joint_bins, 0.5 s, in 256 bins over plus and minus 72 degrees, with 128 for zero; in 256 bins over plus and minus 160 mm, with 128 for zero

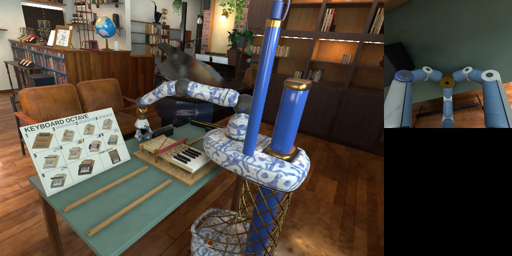R joints -19 77 -12 48 13 57 -33, 667 153 1, 1 -1 -100, 74 67 0, 21, tips 0 -20 132, 16 9 131, -15 8 132. Torso joints 575. Base. Camera -363 1015 650, 54 -75 -38, -79 -61 8

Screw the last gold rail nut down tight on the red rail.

127 117 128 136 127 131 125 11 128 128 128 128 128 128 128 128 128 128 128 128 128
